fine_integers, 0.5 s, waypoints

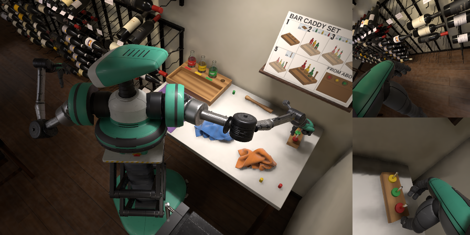R 102 -851 101, 2 0 -100, 29 -96 1, 48, tips 15 15 124, 23 79 125, 6 79 125, -10 40 66, -22 39 60. L 384 456 203, 0 0 -100, -100 0 0, 96, tips 15 12 123, 21 -106 124, 4 -106 125, -13 -107 122, -28 -104 102. Base. Camera -704 -238 1169, 64 3 -77, 3 -100 -1
10183,-85113,10094,31063,4541,333,4837,1489,1527,12398,2333,7853,12548,604,7874,12517,-997,4007,6587,-2155,3899,5978,38375,45585,20256,22199,-22217,4,9600,1500,1198,12309,2112,-10565,12424,398,-10619,12530,-1257,-10691,12154,-2817,-10436,10223,0,0,0

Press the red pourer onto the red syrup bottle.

10274,-85557,6332,30969,4527,394,4856,1499,1505,12398,2332,7869,12550,602,7878,12513,-1001,4087,6538,-2106,3936,5907,38399,45570,20256,22200,-22217,3,9600,1500,1198,12309,2112,-10565,12424,398,-10619,12530,-1257,-10691,12154,-2817,-10436,10223,3,2,0
